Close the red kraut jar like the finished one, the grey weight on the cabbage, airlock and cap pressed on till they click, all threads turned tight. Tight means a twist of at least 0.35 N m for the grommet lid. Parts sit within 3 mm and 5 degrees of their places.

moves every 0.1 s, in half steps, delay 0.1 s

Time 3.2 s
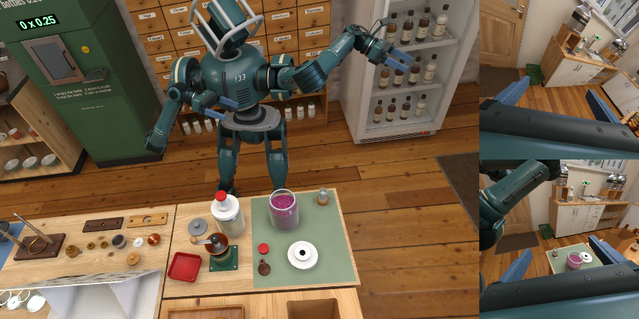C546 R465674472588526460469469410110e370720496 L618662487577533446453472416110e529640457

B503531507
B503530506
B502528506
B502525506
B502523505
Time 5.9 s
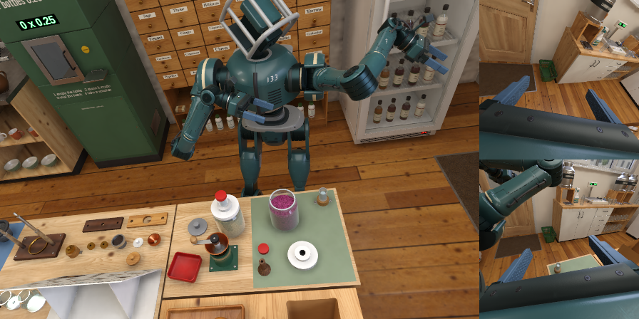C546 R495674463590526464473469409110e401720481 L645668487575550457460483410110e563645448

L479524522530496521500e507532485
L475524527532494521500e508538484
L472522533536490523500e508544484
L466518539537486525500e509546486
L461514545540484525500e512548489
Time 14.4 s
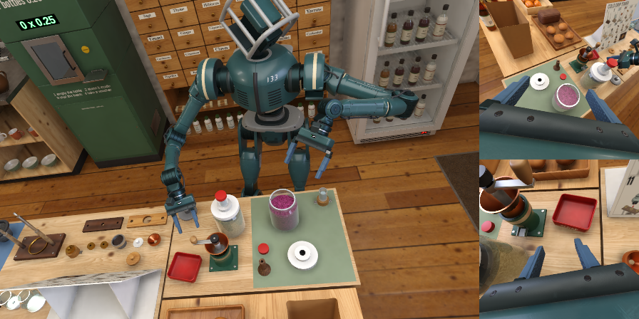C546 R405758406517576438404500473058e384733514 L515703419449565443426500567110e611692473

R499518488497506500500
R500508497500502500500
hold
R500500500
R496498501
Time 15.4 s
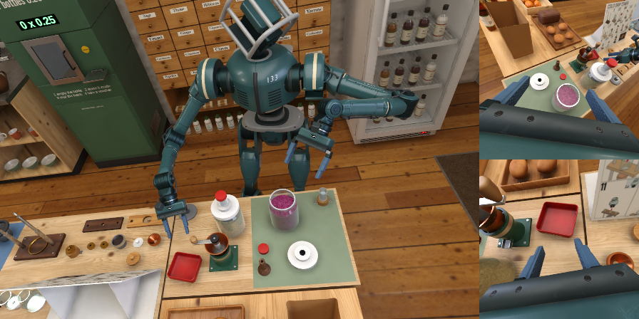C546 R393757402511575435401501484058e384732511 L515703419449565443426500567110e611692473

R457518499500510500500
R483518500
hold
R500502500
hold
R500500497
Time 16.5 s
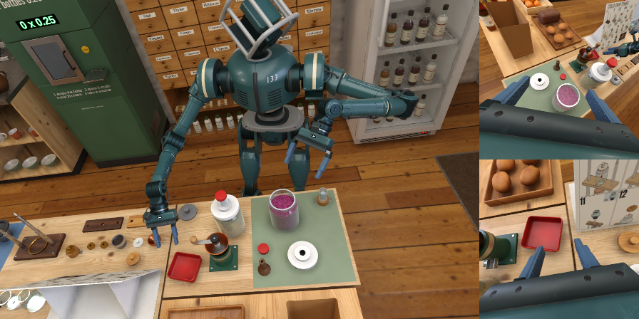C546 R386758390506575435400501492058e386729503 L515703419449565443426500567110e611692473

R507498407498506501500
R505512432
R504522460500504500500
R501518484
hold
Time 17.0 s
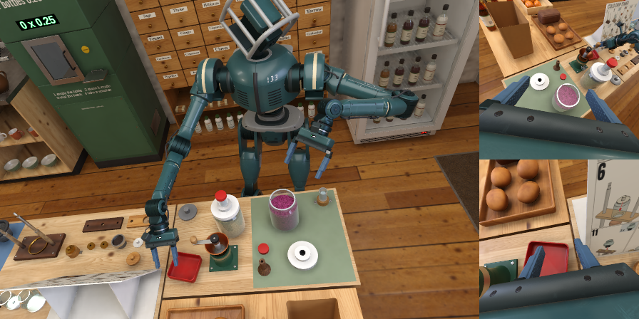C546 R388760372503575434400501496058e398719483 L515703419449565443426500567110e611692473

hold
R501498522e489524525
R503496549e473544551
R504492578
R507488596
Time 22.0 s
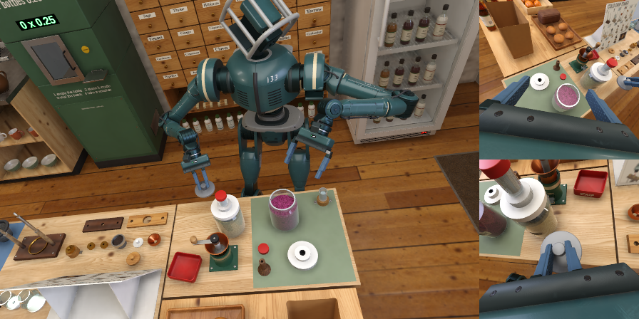C546 R423744447518578440404501474023e374729540 L515703419449565443426500567110e611692473

R604464501499484498500
R606468497499484498500
R609472493500484500500
R608476486500484500500
R608480482499484498500
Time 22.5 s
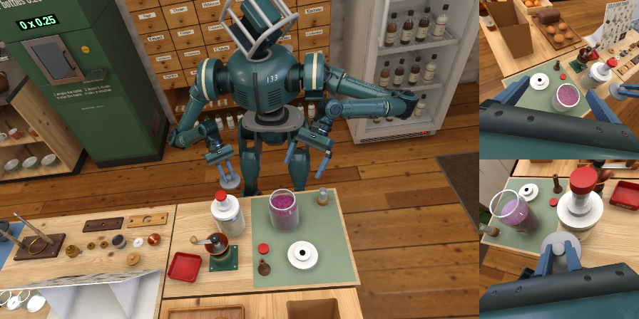C546 R452736446526578442408501460023e387737516 L515703419449565443426500567110e611692473

R606482476499486498500e565498416
R604486470499486498500e558484419
R602492461499484498500
R595496451499484498500
R586502441499484498500
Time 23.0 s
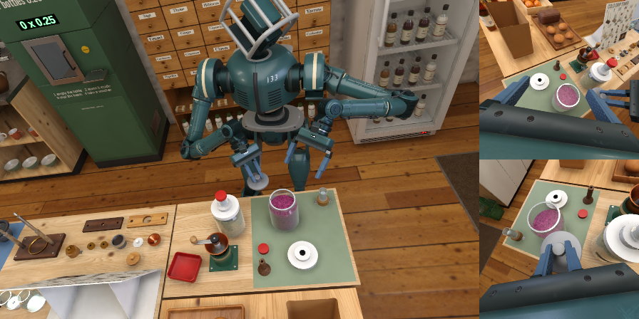C546 R480732438534577446415501447023e405736494 L515703419449565443426500567110e611692473

R571508434498486497500
R550510439496488498500
R529510452497492500500
R512506472499496498500
hold
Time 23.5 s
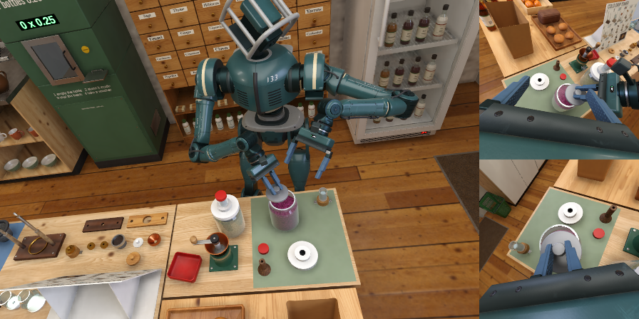C546 R495735423540576449421501439023e417732484 L515703419449565443426500567110e611692473

hold
hold
R508500494
R516502488
R518504487
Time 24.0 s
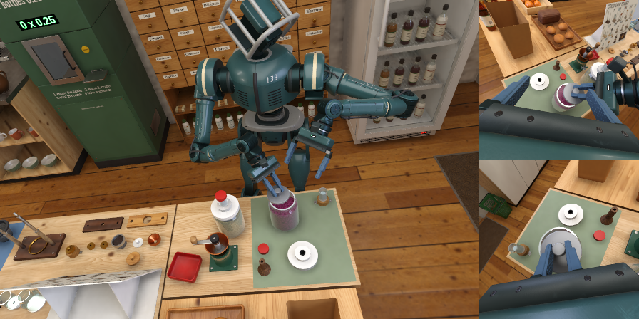C546 R496735422541576449421501439023e417732484 L515703419449565443426500567110e611692473

R513506491
R506510495
R502514499
R498524501
R500530500
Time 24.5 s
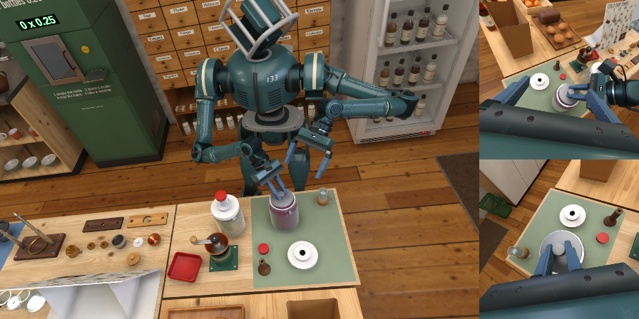C546 R498738420541576449421501439023e420732483 L515703419449565443426500567110e611692473

R500534500
R500532500
R498528501
R498520501
R500512500
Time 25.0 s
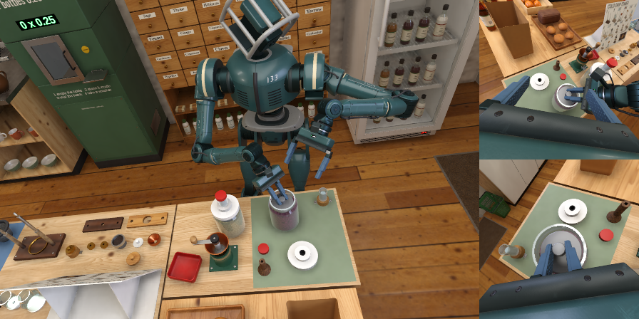C546 R498746420541576449421501439023e419735486 L515703419449565443426500567110e611692473

hold
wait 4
R501496502
hold
hold
hold
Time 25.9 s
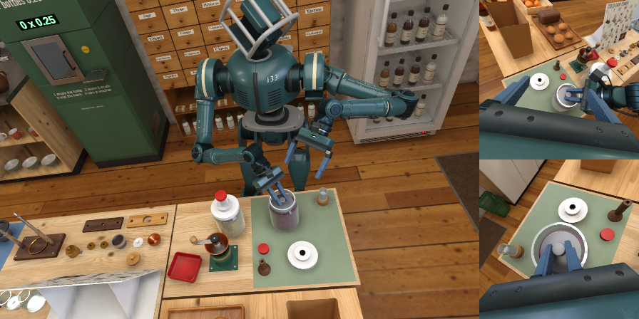C546 R498747420541576449421501439023e419735487 L515703419449565443426500567110e611692473

R499504498
R499508498
R500512500
R500512500500500500510
R498508501500500500509
hold
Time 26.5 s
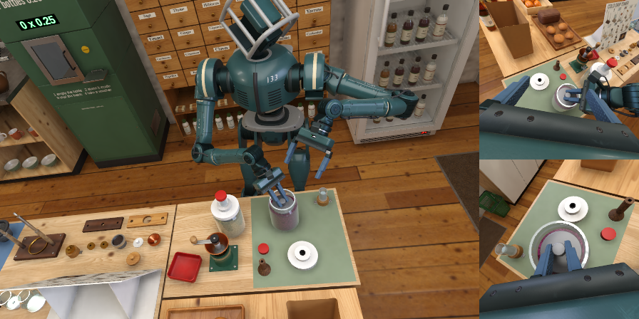C546 R498749420541576449421501439025e418736488 L515703419449565443426500567110e611692473

hold
R500498500
R500480500
R500458500 L499502498500502500474
R498444501499498498500e504486485 L497520485504504492500
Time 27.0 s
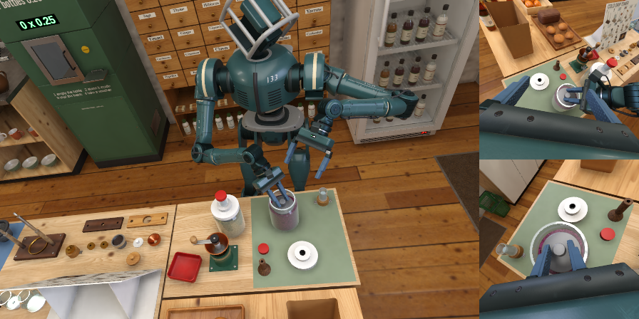C546 R498746420541576449421501439032e418736487 L515703419449565443426500567110e611692473

R493440507498496497540e496488488 L495540469508506484500
R474442521494492495540e472494503 L490558455511510477500
R456452539491490491540 L490572448513514471500
R451484545491488491540 L488576445515514470500
R456520541491488491540 L488576445515514470500
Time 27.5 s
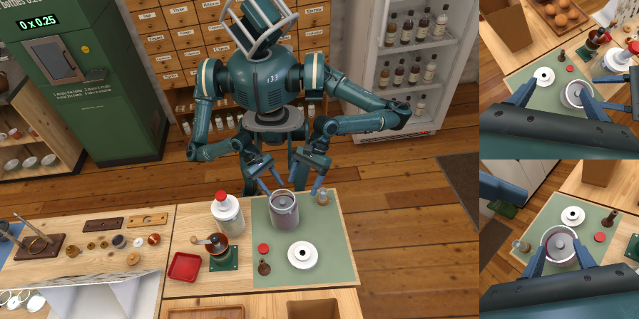C546 R491732426548571448425502434058e413734487 L513717409458578454433507574084e603697465

R466558532489488491540 L490578445518516470500
R479578522487488489539 L490576445518518470500
R489574513491490491500 L490576448517518473500
R496556505494494495500 L490574448517518473500
R501530502496496498500 L493576449519518474500
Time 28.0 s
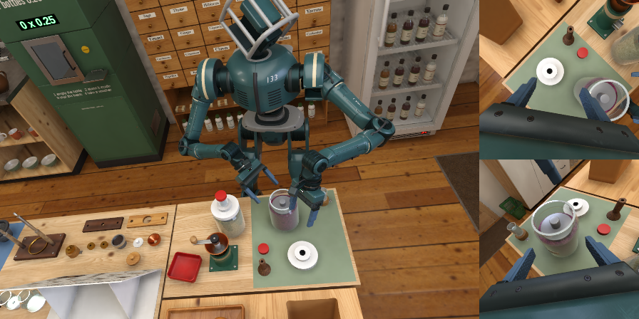C546 R485748433558562447432501427103e399741505 L510738395475593474449510585084e586702452

L491578450519518474500
L491580453520518476500
L492576454521518478500
L496566466518514480500
L498552480512512486500
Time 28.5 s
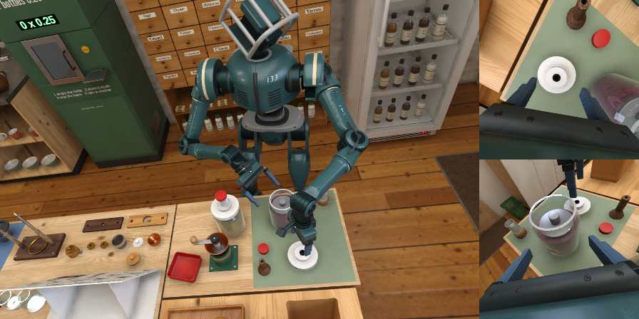C546 R485750433559561447433500426110e399742508 L508758382495600496466502594084e562703442

L499530491505506494500
hold
hold
hold
R500518500495500494500 L506512501500500500494
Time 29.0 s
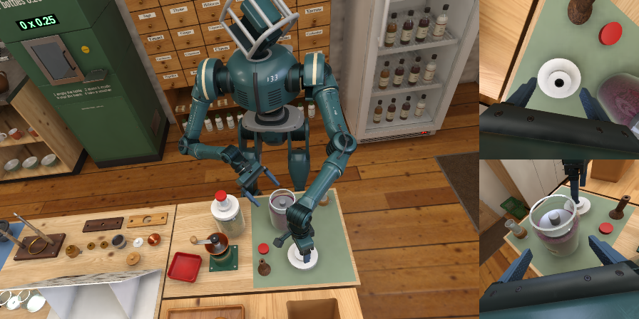C546 R485750433559561447433500426110e399742508 L508764380499600500470500595084e552703441

R502538499490500490500 L509526506502500499484
R506550495488500487500 L509538506
R513550488487500485500 L505540504
R520548480487502485500 L501536502
R529542475487502485500 L500528500500500500460
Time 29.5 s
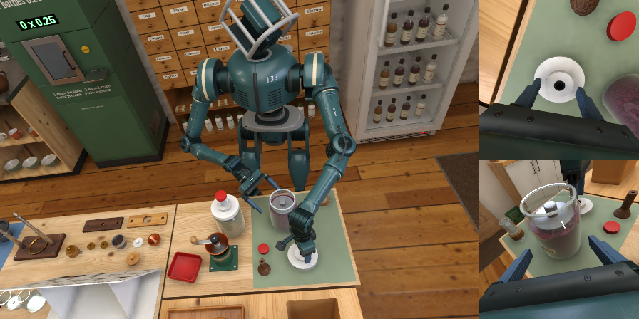C546 R487761431565549442433501426110e399745515 L509772381500600501470499595068e552706442

R532528472485500486500 L500514500500500500460
R530518473489500488500 L500504500500500500460
R517508483493500493500 L500502500500500500490
L500502500500500500490
R499500498 L500502500500500500490
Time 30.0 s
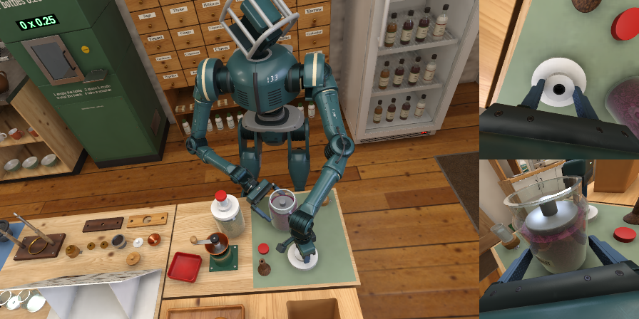C546 R494766425569536437433500426110e405748515 L509774381500600501470499595055e551707442

R500500500500500500480
hold
R500500500
hold
hold
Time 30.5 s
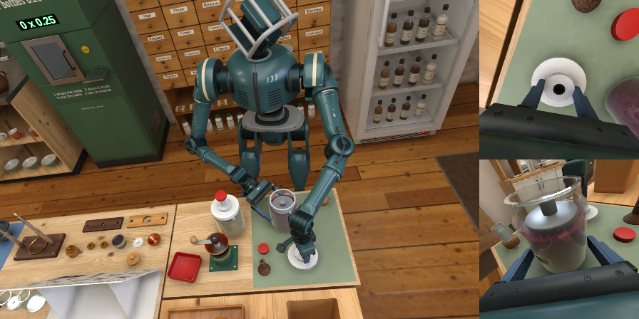C546 R493766425569536438433500426104e405748515 L509774381500600501470499595055e551707442

hold
L500480500
L501454502
L500422503
L499404508500502500500
L499394516
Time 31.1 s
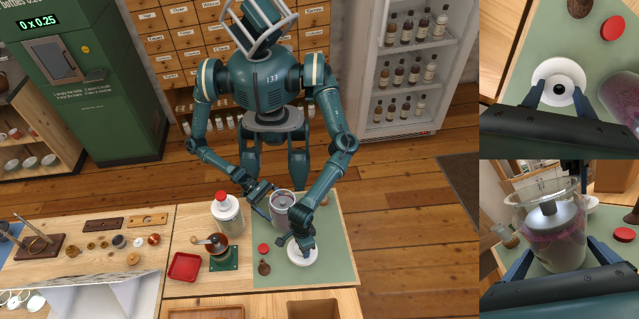C546 R493766425569536438433500426104e405748515 L509762382500600500470500595055e555704441

L497396527500502500500
L494398539
L493406552502502499500
L489420567
L487440581501504502500e535478504
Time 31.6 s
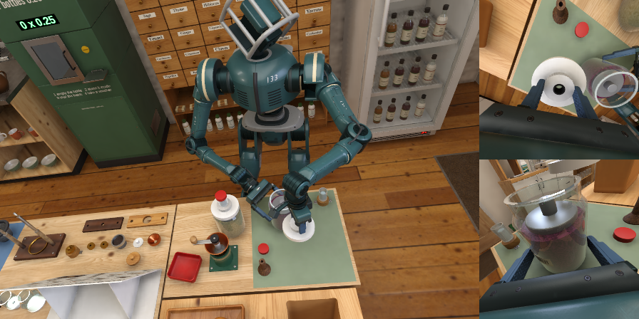C546 R493766425569536438433500426104e405748515 L508736392500600500472500596055e563694440

L484468595e543476508
L486496597e539480509
L488520573503502500500
L493532545
L497524520
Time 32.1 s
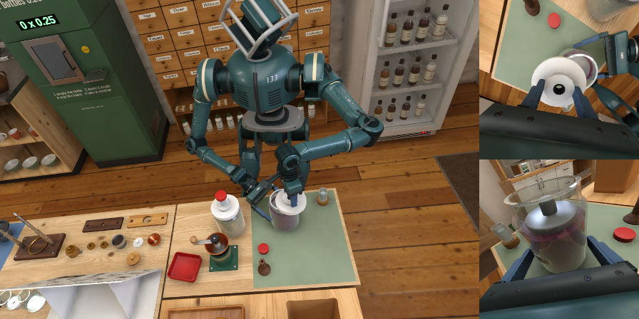C546 R493766425569536438433500426104e405748515 L504732413500600500474500597055e573690442

L497510507
hold
hold
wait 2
L486502515
L472504530
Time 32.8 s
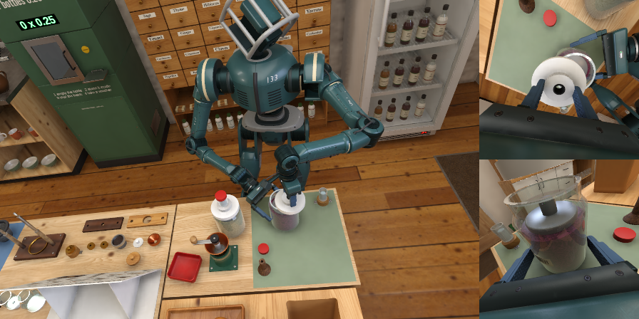C546 R493766425569536438433500426104e405748515 L504734415499600501474499597055e573692443

L467510533499500498500
L474514526
L485518513
L495518503
L500520500
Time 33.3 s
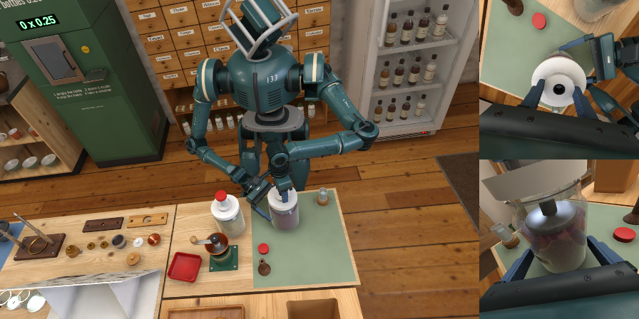C546 R493766425569536438433500426104e405748515 L497737422500600500474500597055e569694442

L500520500
L502512499
L500508500500500500500
hold
hold
L502508499500526500500
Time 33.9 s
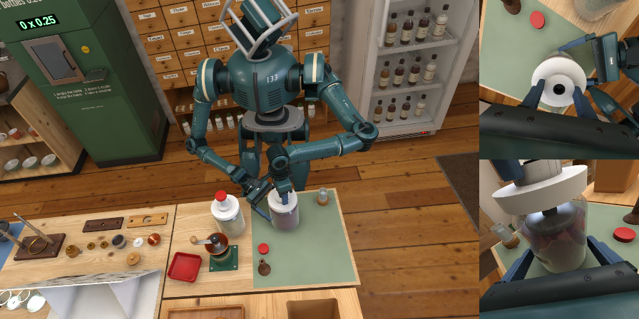C546 R493766425569536438433500426104e405748515 L497740422500600500474500597055e569695442

L500508497500556500500
L500506497500582500500
L500506497500600500500
L500506497500608500500
L500506497500610500500
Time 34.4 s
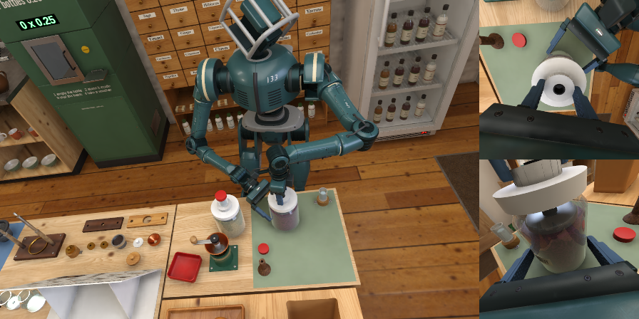C546 R493766425569536437433500426104e405748515 L497740422500600501538499593055e569694442

L500506497500612500500
L500504497500610500500
L500504497500610500500
L499504498500610500500
L499504498500612500500
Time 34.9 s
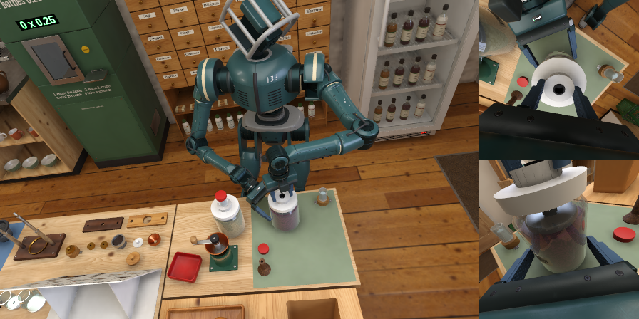C546 R493766425569536437433500426103e405748515 L498740421501600501599499517055e569692442

L499504498500610500500
L499502498500610500500
R502500499500500500500 L499502498500608500500
L499502498500592500500
L499502498500572500511
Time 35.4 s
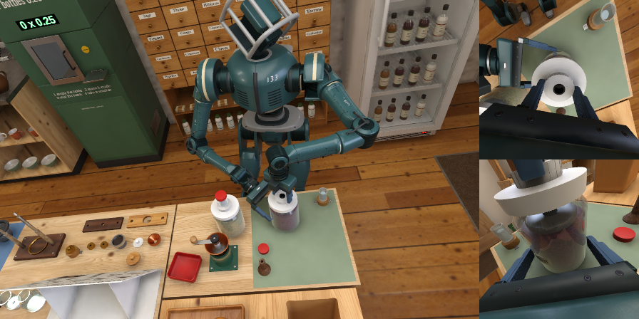C546 R493766425569536437432500426103e405748515 L498740421501600500569499427055e570690441

L499502498500540500500
hold
hold
L501500502500496500500
L501500502500474500500
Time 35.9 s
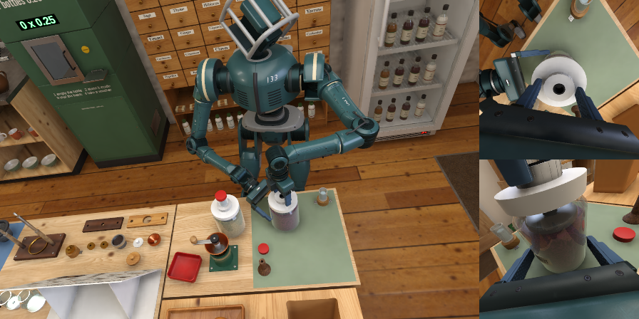C546 R493766425569536437432500426103e405748515 L497741421501600500549499413066e569690441

L500500500500448500500
L500500500500422500500
L500500500500402500500
L500500500500394500500
L500500500500392500500
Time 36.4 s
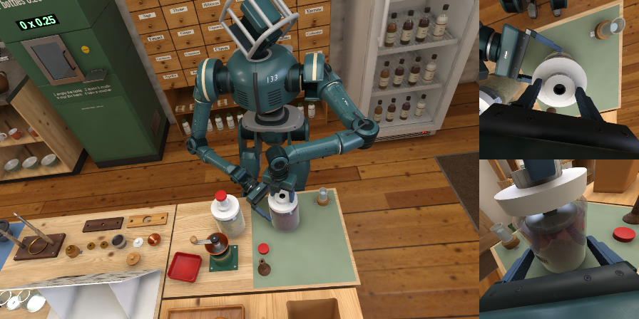C546 R493766425569536437432500426103e405748515 L497741421501600500592499460066e569691441

L500500500500392500500
L500500500500392500500
L500500500500390500500
L502500499500392500500
L502500499500392500500
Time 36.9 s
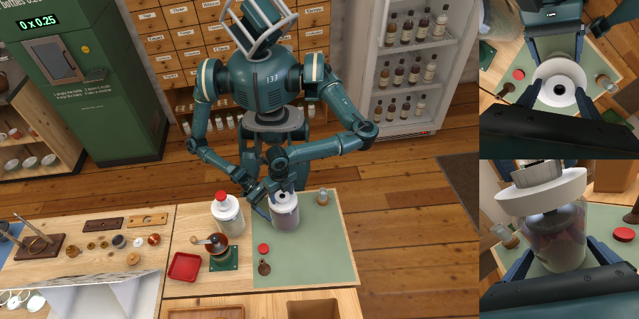C546 R493766425569536437433500426103e405748515 L497741421501600501583499555066e569693442

L502500499500392500500
L500500500500392500500
L500500500500390500500
L500500500500390500500
L500500500499392498500
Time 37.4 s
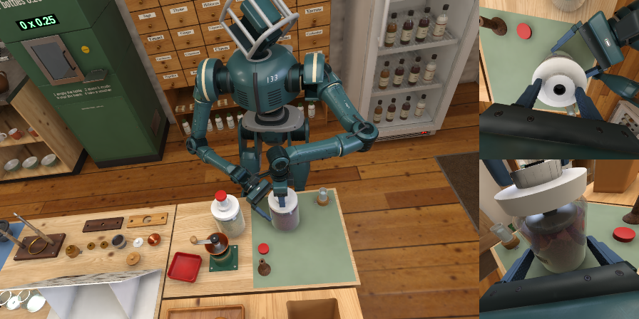C546 R493766425569536437433500426103e405748515 L498741421500600501498499600066e569695442

L500500500499392498500
L500500500500392500500
L500500500500392500500e500500500
L500500500500394500500
L502498499500410500500
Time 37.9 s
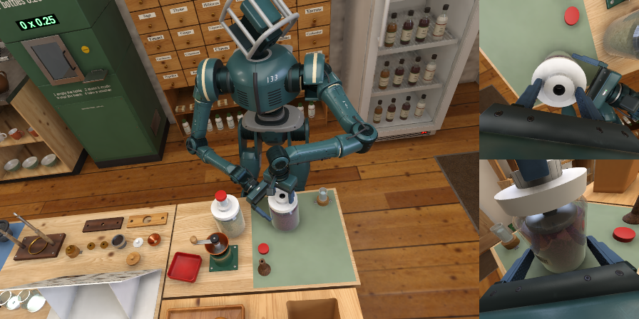C546 R493766425569536437433500426103e405748515 L497741421500600500415500552066e569697442

L502500499500432500460
L500500500499462498460
L500500500500486500460
L500500500500498500460
L500500500500500500490
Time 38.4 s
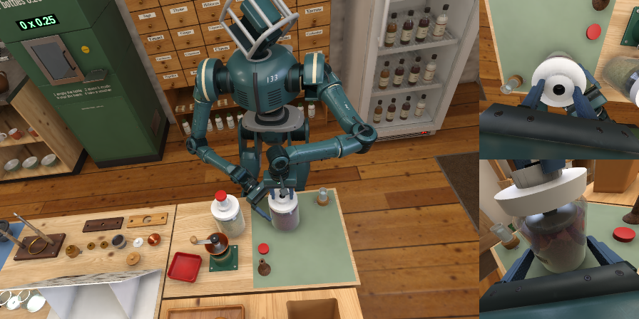C546 R493766425569536437433500426103e405748515 L498740421500600500401500513054e569697442

L500500500500500500490
L500500500500504500490
L500500500500526500500
L500500500500552500500
L500500500500576500500
L500500500500596500500
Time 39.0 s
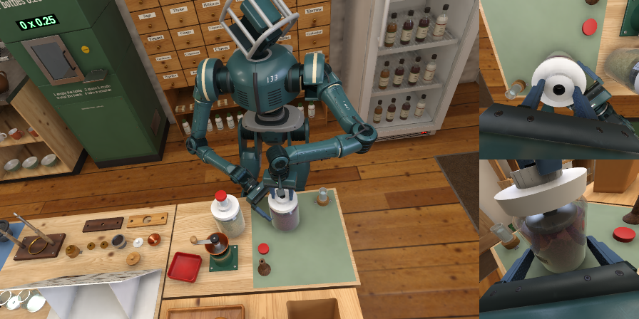C546 R493766425569536437433500426103e405748515 L498740421501600500405501531054e569697442

L500500500501604502500
L500500500501604502500
L500500500501604502500
L500500500501606502500
L500500500501606502500
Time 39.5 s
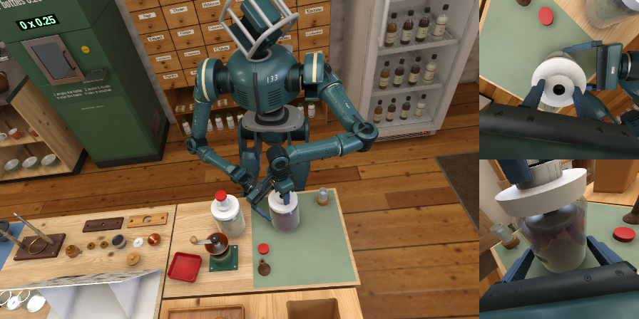C546 R493766425569536437432500426103e405748515 L497741421500600500467500595054e569695442

L500500500501604502500
L500500500503604500500
L499500498502606499500
L499500498502606499500
L499502498500604500500
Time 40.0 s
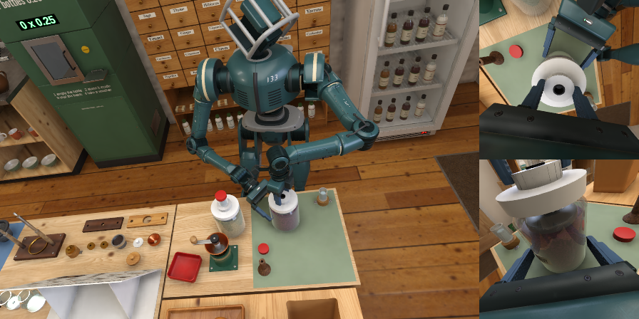C546 R494766425569536437432500426103e405748515 L498741421500600500560499580054e570693442

L500502500500604500500
L499502498502604499500
L497500500502606499500
L497500500500604500500
L497502500500588500500
